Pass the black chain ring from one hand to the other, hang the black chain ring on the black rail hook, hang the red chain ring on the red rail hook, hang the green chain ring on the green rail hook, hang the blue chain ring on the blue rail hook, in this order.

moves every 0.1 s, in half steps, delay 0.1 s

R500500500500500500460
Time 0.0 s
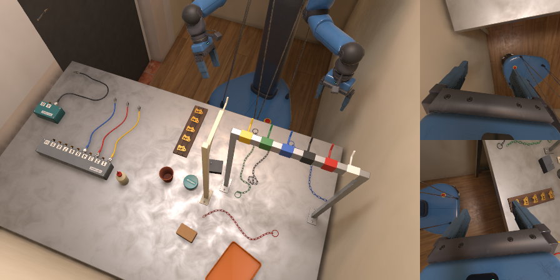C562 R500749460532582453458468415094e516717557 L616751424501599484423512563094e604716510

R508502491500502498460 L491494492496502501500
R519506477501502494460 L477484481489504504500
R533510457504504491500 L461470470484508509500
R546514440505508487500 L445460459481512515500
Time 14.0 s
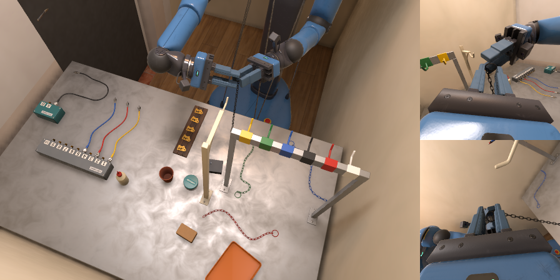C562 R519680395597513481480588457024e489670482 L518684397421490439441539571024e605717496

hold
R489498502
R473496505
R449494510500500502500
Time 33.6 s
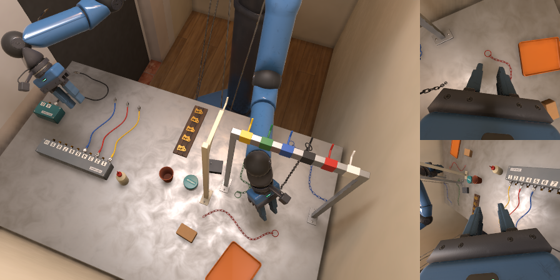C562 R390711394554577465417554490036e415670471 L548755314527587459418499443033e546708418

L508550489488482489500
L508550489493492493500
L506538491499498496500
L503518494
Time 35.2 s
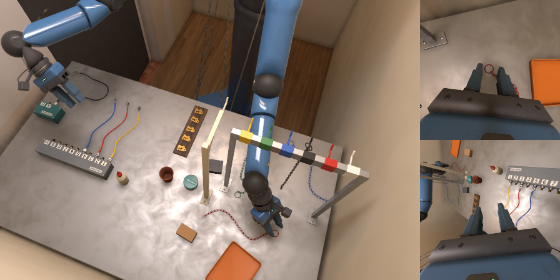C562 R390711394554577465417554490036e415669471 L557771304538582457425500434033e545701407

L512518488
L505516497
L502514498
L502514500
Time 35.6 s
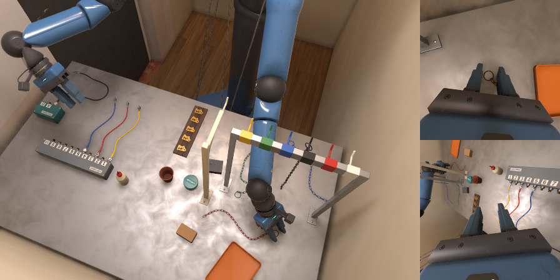C562 R390711394554577465417554490036e415670471 L559775302538582457425500434033e546697401

L500508500
hold
L500504500
L500504500500500502496
hold
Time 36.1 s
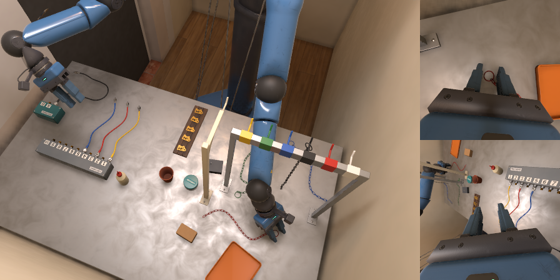C562 R390711394554576465417554490036e415669471 L559776302538581456425500434033e546696400

hold
L500504500500500500496
hold
L498504498500500500496
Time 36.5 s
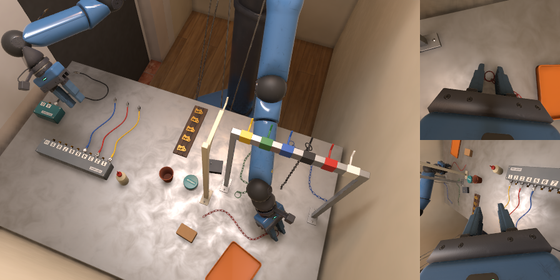C562 R390711394554576465417554490036e415669471 L559776302538582456425500434026e546696400

hold
L500504500500500502496
L500504500
L500504500500500500496
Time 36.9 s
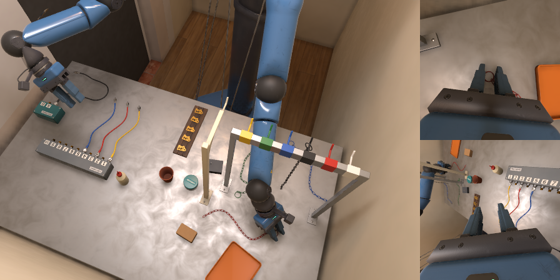C562 R390711394554576465417554490036e415669471 L559776302538582456425500434024e546696400

L500504500500500500505
hold
hold
L500488500
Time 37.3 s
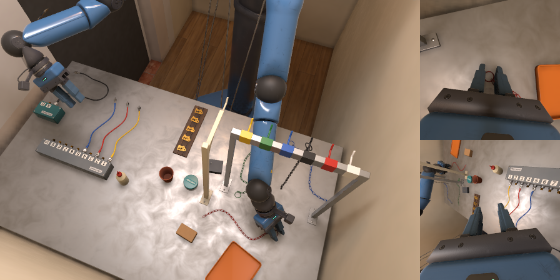C562 R390711394554576465417554490036e415669471 L559776302538581456425500434024e546696400

L500470500
L502446498498502500500
L502430498496504499500
L496428497492512498500
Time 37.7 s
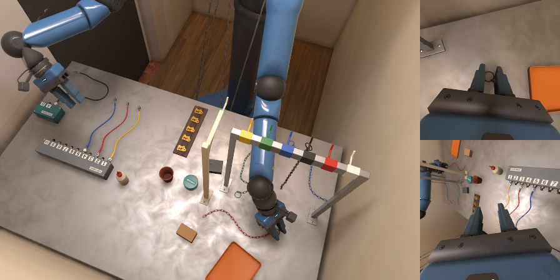C562 R390711394554577465417554490036e415669471 L559768301537581455424499435024e546699404

L491436494490522500500
L485444495484526499500
L476446497480526500500
L466436506474522499500
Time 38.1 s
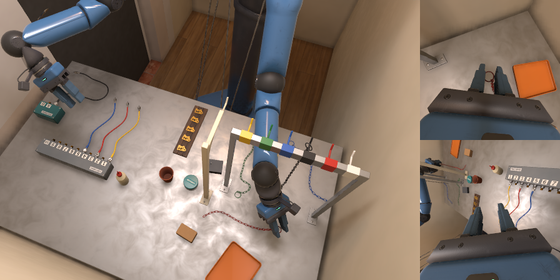C562 R390711394554576465417554490036e415669471 L556754301529576442415493448024e548705413

L460424515470518498500
L460426529468514498500
L465432544465510499500
L478438563463508501500
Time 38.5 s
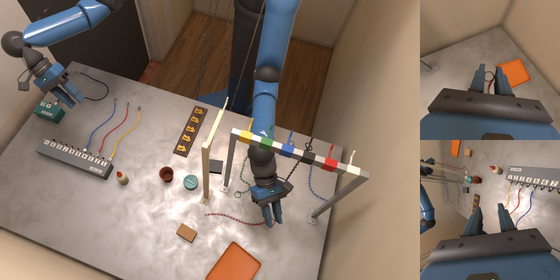C562 R390711394554576465417554490036e415669471 L548738305521560423409484462024e548712426

L489442577465508501500
L500444586467506502500
L505446589471502501500
L506450587480492498500
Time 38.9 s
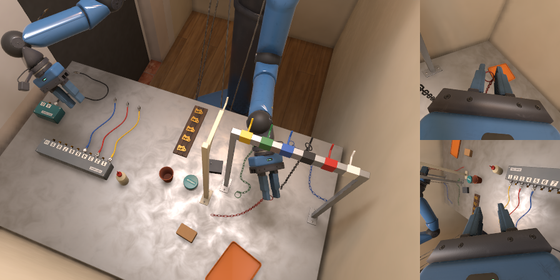C562 R390711394554576465417554490036e415669471 L546725323516539410407475472024e552717450

L507452581489482494500
L510454573498474491500
L516452566502468492500
L524446566502466492500
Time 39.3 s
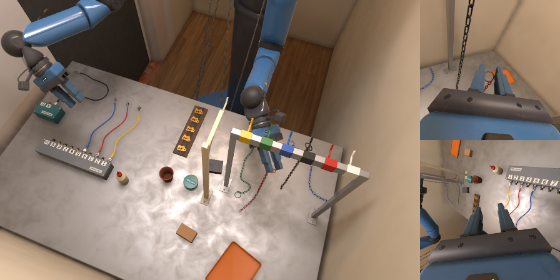C562 R390711394554576465417554490036e415669471 L548714340531533411411477461024e555717465

L527440569501464494500
L528438565499464496500
L525440558496464497500
L518444552493470497500
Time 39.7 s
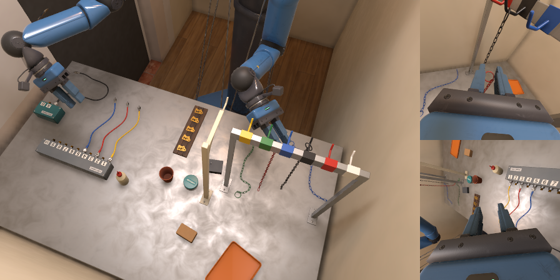C562 R390711394554577465417554490036e415669471 L554701355554531422423480439024e557717465

L510450545491478494500
L504462531493488497500
L502474519494494497500
L502486511
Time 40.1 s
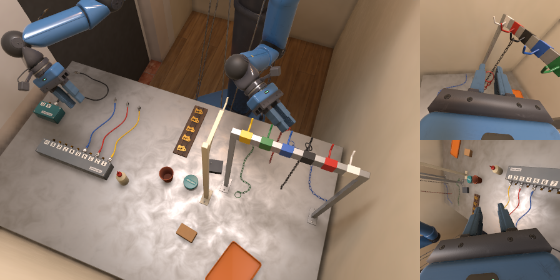C562 R390711394554576465417554490036e415669471 L556692363564525428431478431024e557717463

hold
hold
hold
hold
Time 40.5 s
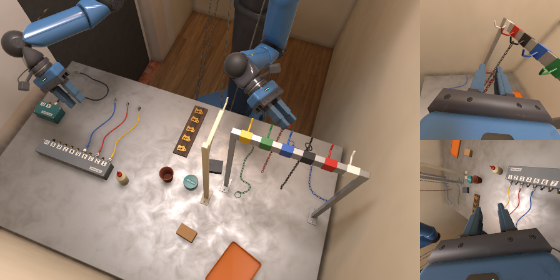C562 R390711394554577465417554490036e415669471 L556691364565524428431478430024e557717463

B496502500
B488507500
B479512500
B470516500
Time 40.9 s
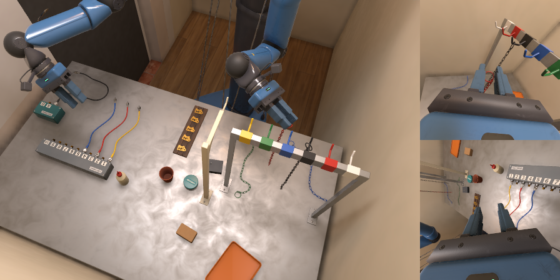C562 R392712395555576465417555490036e417669472 L558691365565524428431479430024e559717464

B462521501
B457524501
B454526501
B452527501
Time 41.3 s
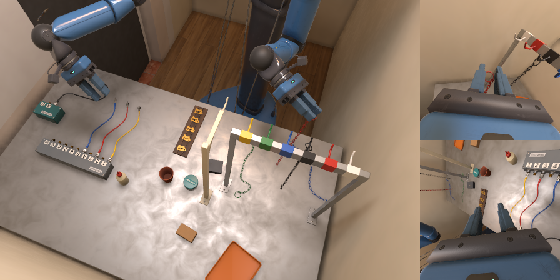C562 R413711402554577465417554490036e434669478 L579690373565524428432478430024e576717470

B451527500
B454526500
B458524501
B463520501
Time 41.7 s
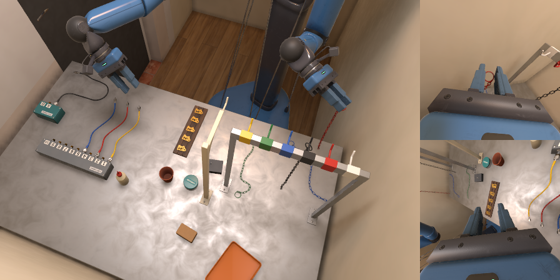C562 R435711410554577465417554490036e457670487 L602690381566524428432478430024e599717479

B470516500
B479512500
B489507500
hold
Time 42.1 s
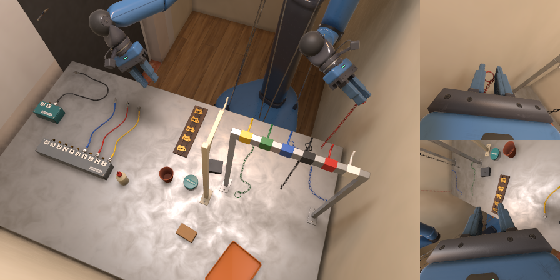C562 R449710415554577465416554489036e472670492 L616690386565524428432478430024e614717484

hold
hold
hold
hold
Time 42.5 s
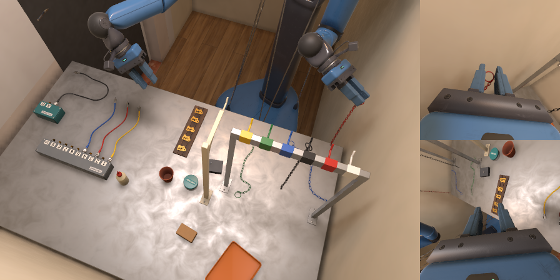C562 R447711415554576465417555490036e473670492 L614691385566524429432479430024e615717485

hold
hold
hold
hold
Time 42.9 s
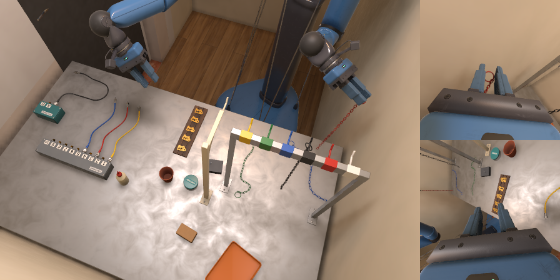C562 R449710415554577465417554490036e473669492 L615690386566524428432478430024e615717485

hold
hold
hold
hold
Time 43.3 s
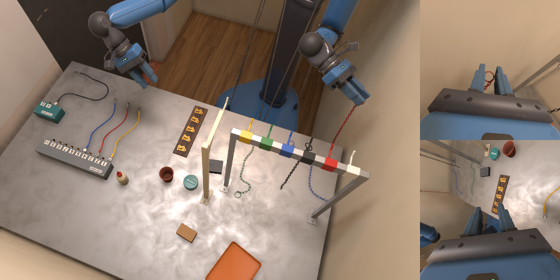C562 R448711415554576465417554490036e473669492 L614691385566524428432478430024e615717485

hold
hold
hold
hold
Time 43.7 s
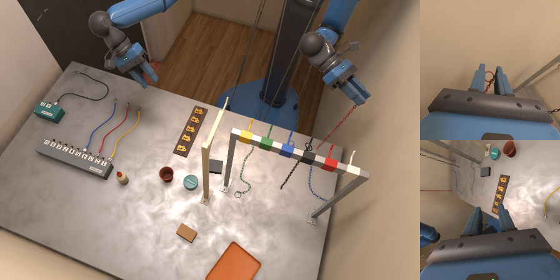C562 R448711415554577465417554490036e473669492 L615691386566524428432478430024e615717485

hold
L490494490499504504500
L474486477497510507500
L456482463496516511500
